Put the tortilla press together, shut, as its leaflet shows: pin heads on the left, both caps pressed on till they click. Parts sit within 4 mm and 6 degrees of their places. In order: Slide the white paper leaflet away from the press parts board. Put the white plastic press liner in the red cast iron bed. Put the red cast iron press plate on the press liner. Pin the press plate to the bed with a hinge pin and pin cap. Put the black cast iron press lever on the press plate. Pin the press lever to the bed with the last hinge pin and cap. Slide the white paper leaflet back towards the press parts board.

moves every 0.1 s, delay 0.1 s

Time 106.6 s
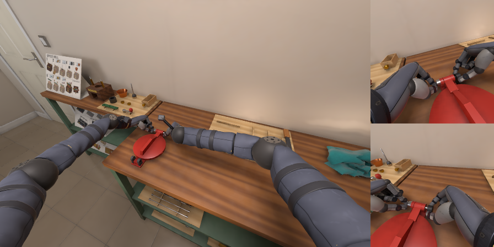C539 R470631387441576526540500592005t515533625i515563626m507544566r490542559l479541553e556578312 L450631395554584500462524410000t515461624i517449625m507457569r490459561l479460555e396584298 E500540

R499500501
hold
hold
R500500500t500502499i500497499
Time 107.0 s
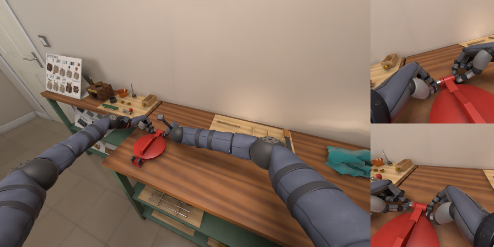C539 R469631388441576526540500592005t515533625i515563625m507544566r490542559l479541553e555578312 L450631395554584500462524410000t515461624i517449625m507457569r490459561l479460555e396584298 E500540

R499500500t500501500i500499500 Li500503499
Rt500499500i500502500
R500499499t500497500i500503500 Lt500496499
R504500498t500496500i500504500
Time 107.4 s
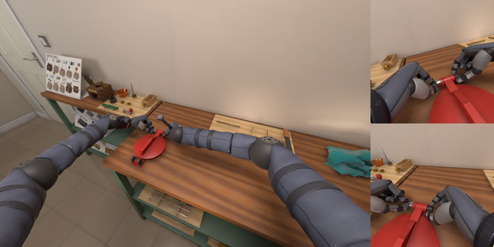C539 R469631388441576526540500591007t515532625i515564626m507544566r490542559l479541553e555578312 L450631395554584500462524410000t515461624i517450625m507457569r490459561l479460555e396584298 E500540

R509500496t500494500i500504500m500500502r500500502l500500502
R512499494499499498500t500496500i500502500m500498504r500498503l500500503 Li501502499
R512498494498499497500r500498504e511491502
R508498496m499499504r500498503
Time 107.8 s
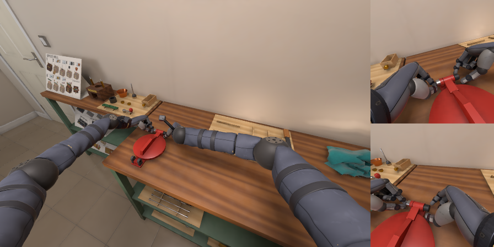C539 R473631386442578525540500592014t515526625i515568626m507543568r490541561l478541555e560577312 L450631395554584500462524411000t515461624i517450625m507457569r490459561l479460555e396584298 E500540

R503499499500500499500r500499503l500500502 Lt500496499i501500500
Rr500500502 L501499499m500500501r500500501l500501501
Rm500500502r500500502
Rm500500502l500499501 Lt500496499m500500502r500500502l500501502
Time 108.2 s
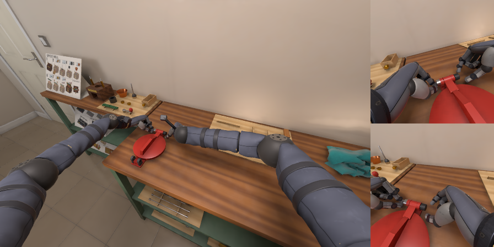C539 R474631385443579525540500592014t515526625i515568626m506542571r490540565l478541558e560576312 L450631395554584500462524410000t515461624i518450625m506457569r490459562l479460556e396584298 E500540

Rr500501502
Rm500501502 Lt500497499
Rl501500501 Lm500500501
Rl501500501
hold
Rl500499501
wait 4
R501499499
hold
Rt500501500i500499500
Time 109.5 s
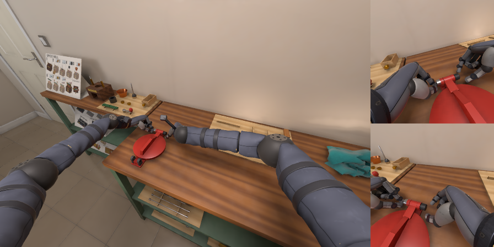C539 R474631385443579525540500592014t515526625i515568626m506543574r490541567l478539560e561576312 L450631395554584500462524410000t515462624i518450625m506457571r490459563l479461557e396584298 E500540

R500499499499500498500t500506500i500495500
R499498497498499496500
R498498497t500505500i500494500
Rt500505500i500494500
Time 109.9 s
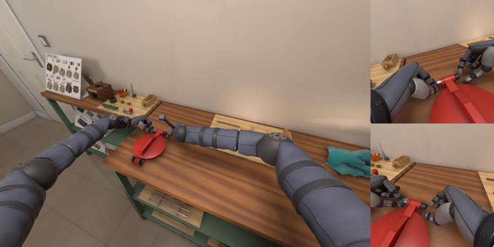C539 R474631384446581523539500592007t515532625i515563626m506543574r490541567l478539560e559575312 L450631395554584500462524410000t515462624i518450625m506457571r490459563l479461557e396584298 E500540

Rt500505500i500494500
Rt500505500i501494500
R500499500t500505500i501494500
Rt500505500i501494500
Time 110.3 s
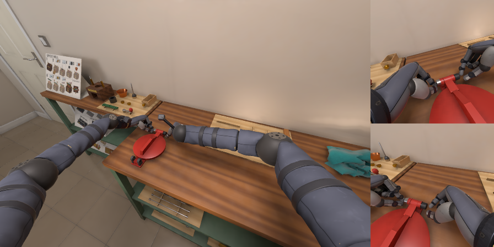C539 R474631384446581523539500592000t515537625i516556626m506543574r490541567l478539560e559575312 L450631395554584500462524410000t515462624i518450625m506457571r490459563l479461557e396584298 E500540

Rt500505500i501494500
Rt500503499r500500499
R499500500t500508497i501491497m500500499r500500498l501500498
R498500500t500505498i500494498m500500497r500500497l501500497
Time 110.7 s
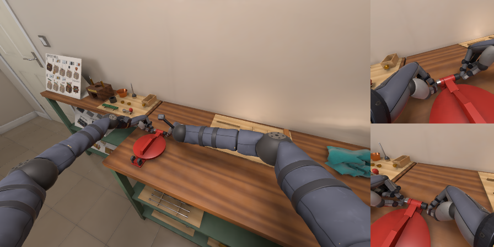C539 R473631385446581523539500592000t515541624i517552626m506543574r490541566l479539560e559575313 L450631395554584500462524410000t515462624i518450625m506457571r490459563l479461557e396584298 E500540

R497499500r500500497 L503499499
R497499501m500500497r500500497l500500498
R497500501m500500497r500500497l500501498 L505499498
R496499501i501496499r500501498 L506499497
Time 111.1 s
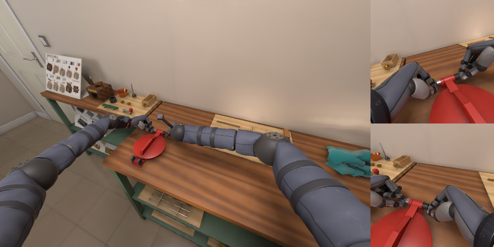C539 R472631385446581523539500592000t515540624i517551625m506543570r490540562l479539556e557575313 L450631395554584500463524410000t515462624i518450625m506457571r490459563l479461557e396584298 E500540

R494499501r500501498 L507500497
R492499502500499500500 L508500497
R491499502l500500499 L509501497
R491499501t501505498m500501499 L510501497
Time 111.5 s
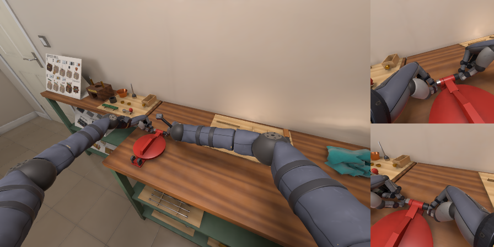C539 R472631386447582523539500592000t515539625i517550625m506543569r490541561l479540555e556575313 L449630395554584501463524410000t515462624i518450625m506457571r490459563l479461557e395583298 E500540

Ri501498499
hold
Rt501505499i501499500r500500501l500500501 Li500499500
Rt500505498i500501500m500499502r500500502
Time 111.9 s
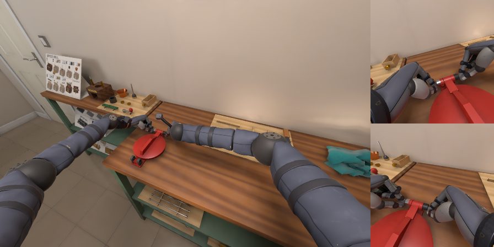C539 R472631386448582523540500592000t515538625i517548625m506544568r490541560l478540555e556575313 L450630395554584501463524410000t515462624i517451625m506457571r490459563l479461557e395583298 E500540

Rt500505498i500502500m500499503r500499502l500500502 Lt500496498
Rr500499502
Ri501501500
R496497498t500504499i500503501l501500501 L504500499
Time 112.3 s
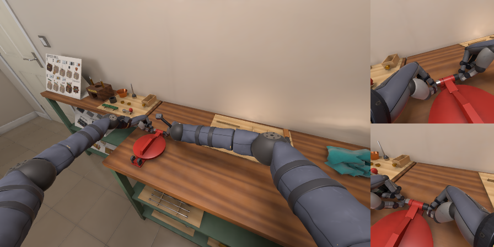C539 R472631386448582523540500592000t514538624i517549625m506543571r490540563l478540557e556575313 L450630395554584501463524410000t514462624i517451625m506457571r490459563l479461557e395583298 E500540

R509494493t500496500i499511502m500500502r500500501 L492497505t500502500i500493502m500500501r500500501l500500501
R520486490t500485500i499521502m500500503r500500502l500500502e527491500 L481487509t500510500i499484501m500500502r500500502l500500502
R523472491t500481500i498523502e528482501 L478472509t500513500i498480501m500500503
R518463492i498521500r500500502e524478501 L483463507r500500502
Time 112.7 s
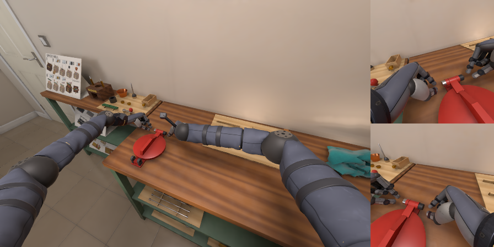C539 R477626383446581523539500592007t514530624i516561628m506543573r490540564l479540558e562573312 L445626397554584500462524411002t514467624i517442627m506457573r490459564l478461558e396582299 E500540

R513464494i499509498m500500501e519480500 L486465505i499493499l501500501
R509474496t500498500l501499501e512485500 L490475504t500501500r500501501
R505488499 L495488502
R501497500t501501500 L499497501
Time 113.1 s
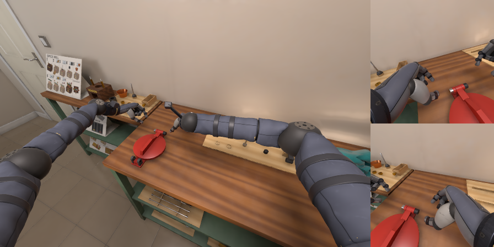C539 R483613381446581523539500592025t514519624i515575626m506543574r490540566l479539559e571565313 L439613399554584500462524411016t514475624i516432625m507457574r490460566l479461559e394575301 E500540

Ri500499500 Lt501499500
hold
Rt500501500 Lt501500501i499499501
Ri500499500 Lt500506502i500491502m499500508
Lt500520503i500478502m498492528
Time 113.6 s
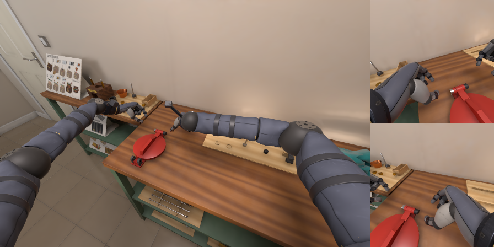C539 R483613381446581522538500592023t515521624i515574626m506543574r490540566l479539560e571564313 L439613399554584500462524411017t515475625i515429627m506457576r490460566l479461559e394575301 E500540

Ri500498500 Lt500531500i507468499m497465546
Lt500532497i507474497m499443541
Li506483496m500453523
Li504493497m503470504
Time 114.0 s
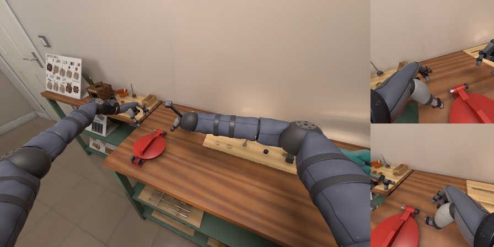C539 R483613381446581522538500592022t515521624i515572626m506543574r490540566l479539560e571564313 L439613399554584500462524411091t515509624i522398625m504408626r490460566l479461559e394575301 E500540

Lm502486500
hold
R498500494 L495499498500501502500t500494501i500505500m501509500
R492499479499498498500 L482498495501503507500t500489501i500510500m500512500
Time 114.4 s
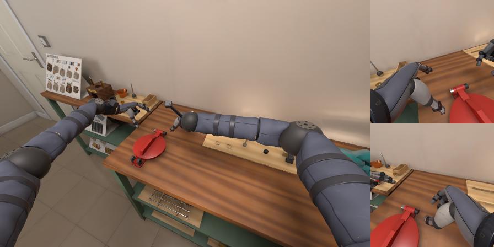C539 R482613380446581522538500592022t515521624i515572626m506543574r490540566l479539560e571565312 L439613399553585499461523411096t515511623i523399626m506397626r490460566l479461559e394575300 E500540

R486497464499497495500 L469496491502505512500t500485501m500511500
R481495454499496494500e492493503 L459496488502506515500t500487500m500512500e485484493
R478496447498495494500e488491504 L454495486502507517500t500488500i500507499m500512500e484482493
R477497445498495493500e483492504 L452495486502508518500t500487500i500511500m500512500e485484492
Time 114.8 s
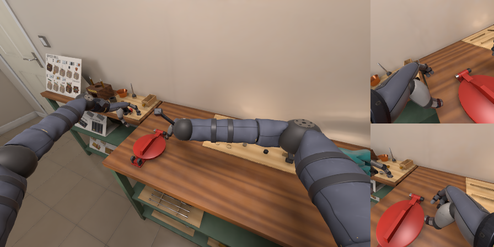C539 R476612364451585519534499594022t515521624i515572626m506543574r490540566l479539560e570563313 L424612395537593499451518415071t515496624i523408625m506412626r490460566l479461559e390571299 E500540

R478497444498495493500e478494504 L453496486502508518500t500487500i500512500m500512500
R477496444497494493500e474494504 L455496487502508517500t500489500i500512500m500510500
R477497444497495493500e470494504 L459496488502507515500t500492500i500511500m500505500
R479498446498495493500e468494503 L466498490501505513500t500498500i500505500m500503500
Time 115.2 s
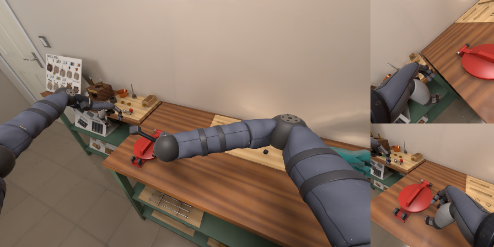C539 R465610336459591511525499597022t515521624i515572626m506543574r490540566l479539560e557560315 L400611389508600500437505423040t515481624i523424626m506426625r490460566l479461559e382563294 E500540

R481497452498495494500 L476497493501504510500t500498500i500504500
R484497460498496495500 L489499496m500503500
R489498471498497496500 Lt500499500m500501500
R495499487 Lt500498500i500502500m500502500
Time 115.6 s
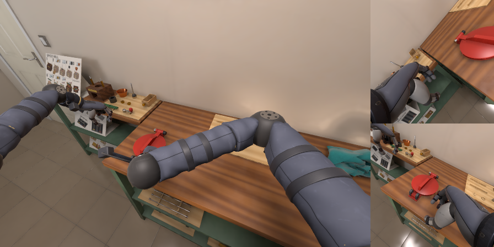C539 R458609318466594507520500598022t515521624i515572626m506543574r490540566l479539560e546558316 L393610387500600500434500425036t515479624i523428626m506429625r490460566l479461559e381561293 E500540

R499500497 Lt500499500i501500500m500499500
hold
Li500499500m500499500
B500500499
L500499500 B500500494
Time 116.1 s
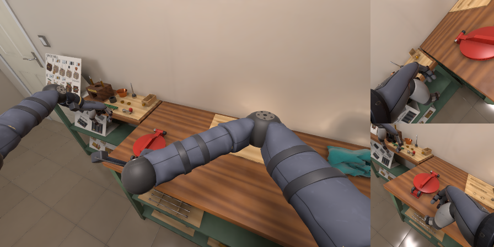C539 R458609317466594506519500598022t515521624i515572626m506543574r490540566l479539560e545558315 L393610387500600500434500425035t515478624i524428626m506428626r490460566l479461559e381561293 E500540

R500500500 B500500486
B500500478
L503500501 B500500470
B500500463
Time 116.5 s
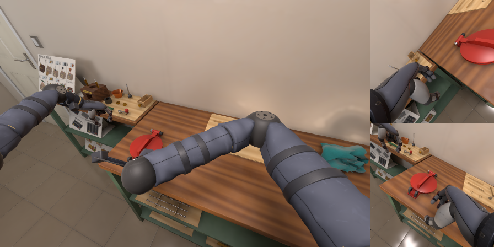C539 R458609317467594506519500598022t515521624i515572626m506543574r490540566l479539560e545558316 L393610387500600500434500425035t515478624i524428626m506428626r490460566l479461559e381561293 E500540

R501500500 B500500456
L501499500 B500500449
R501500500 B500500443
B500500438
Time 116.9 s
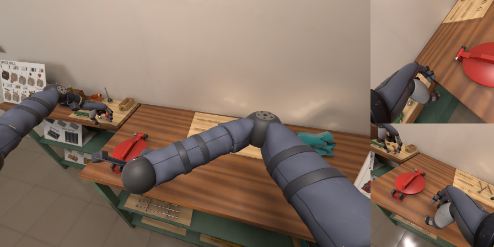C539 R458609317467594506519500598022t515521624i515572626m506543574r490540566l479539560e547558314 L394610387500600500434500425035t515478624i524428626m506428626r490460566l479461559e383561295 E500540

B500500433
R501500500 L501500500 B500500428
B500500425
B500500423
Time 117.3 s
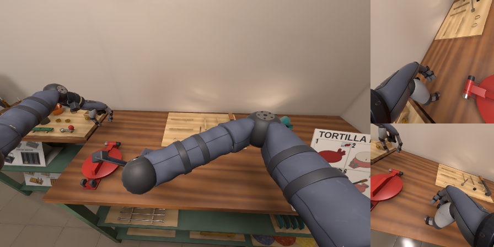C539 R458609318466594506519500598022t515521624i515572626m506543574r490540566l479539560e545558315 L394610388500600500434500425035t515478624i524428626m506428626r490460566l479461559e381561293 E500540

L501499500 B500500420
B500500419
R501499500 B500500418
B500500419
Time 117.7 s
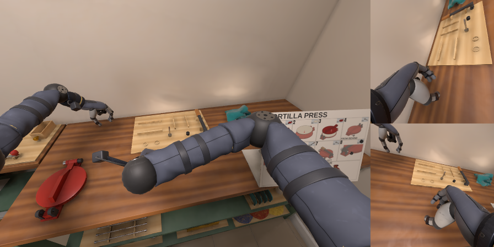C539 R458609318466594506519500598022t515521624i515572626m506543574r490540566l479539560e545558315 L394610388500600500434500425035t515478624i524428626m506428626r490460566l479461559e381561293 E500540

B500500420
B500500422
R500500499 B500500424
B500500428
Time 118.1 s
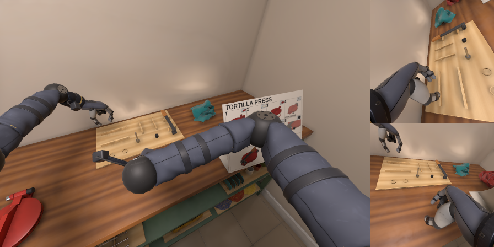C539 R458609318466594506519500598022t515521624i515572626m506543574r490540566l479539560e548558314 L394610388500600500434500425035t515478624i524428626m506428626r490460566l479461559e383561296 E500540

B500500432
B500500437
B500500443
L499500499 B500500449
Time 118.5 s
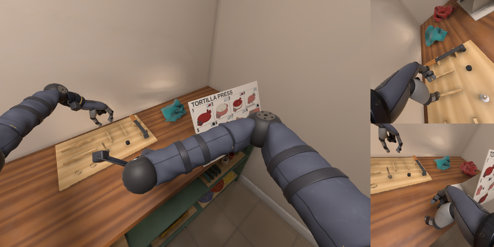C539 R458609318466594506519500598022t515521624i515572626m506543574r490540566l479539560e547558314 L394609388500600500434500425035t515478624i524428626m506428626r490460566l479461559e383561295 E500540

B500500455
R499500499 B500500462
B500500469
L499500499 B500500477
